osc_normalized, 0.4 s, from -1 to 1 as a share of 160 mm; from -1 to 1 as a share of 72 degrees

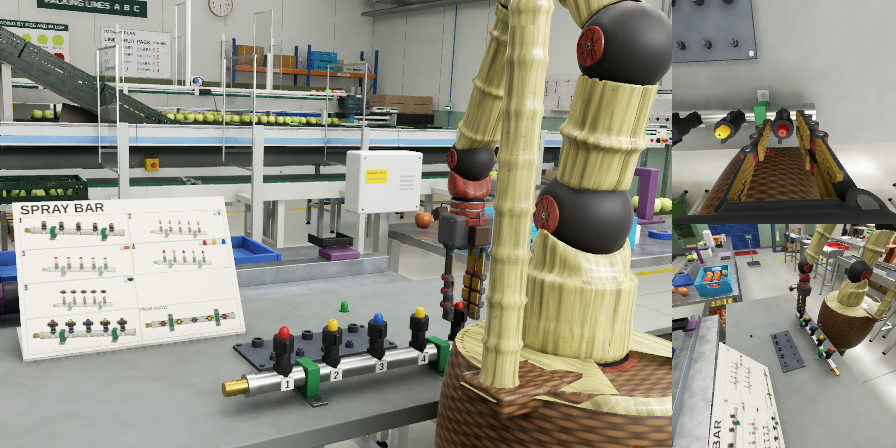R 345 -65 962, 0 0 -100, -1 -100 0, 40. Base. Camera -601 763 1337, 85 -50 -18, -50 -87 4

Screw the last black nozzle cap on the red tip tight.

[0.000, 0.000, 0.000, 0.000, 0.000, 0.000, 0.04, 0.000, 0.000, 0.000]
